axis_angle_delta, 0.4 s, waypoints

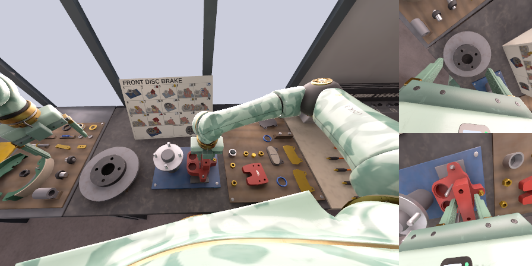R 350 -90 91, 1 0 -100, -18 -98 0, 40. L 431 367 223, -1 0 -100, 57 -82 0, 100. Base. Head -12 54. Camera 118 -15 595, 57 -12 -81, -21 -98 0

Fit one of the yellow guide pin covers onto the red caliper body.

right position: 0.0 -0.8 4.8; rotation: 0.06 -0.01 1.00 2.0; gripper: 3.2
left position: 0.0 0.0 0.0
base: 0.0 0.0 0.0
